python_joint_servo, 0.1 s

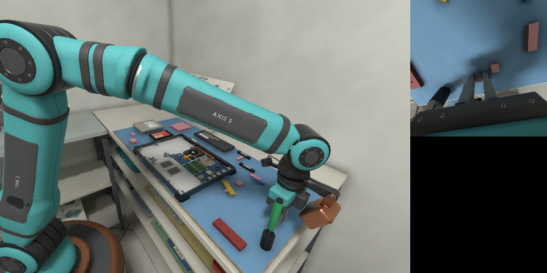R joints 32 17 94 0 70 47, 697 -390 22, 0 0 -100, 98 19 0, 19. Camera 328 -593 431, 46 78 -43, 87 -49 5
arm.servo_j([0.550, 0.288, 1.636, -0.001, 1.213, 0.826])
arm.gripper.move(0.019)

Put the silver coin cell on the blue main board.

arm.servo_j([0.550, 0.288, 1.634, -0.001, 1.218, 0.826])
arm.gripper.move(0.015)
